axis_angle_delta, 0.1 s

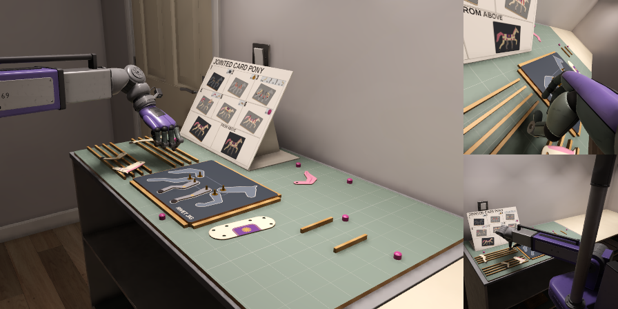R 640 228 52, 4 -3 -100, 46 -88 4, 11, tips 18 26 104, 17 69 106, 6 36 87, -9 31 79, -18 32 70. Base. Camera 326 -932 452, 38 86 -33, 91 -41 0

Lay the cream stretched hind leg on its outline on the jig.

position: 0.4 7.3 0.0; rotation: 0.24 0.91 0.34 0.9; thumb: 0.0 0.0 0.0; index: 0.0 0.0 0.0; middle: 0.0 0.0 0.0; ring: 0.0 0.0 0.0; little: 0.0 0.0 0.1
base: 0.0 0.0 0.0
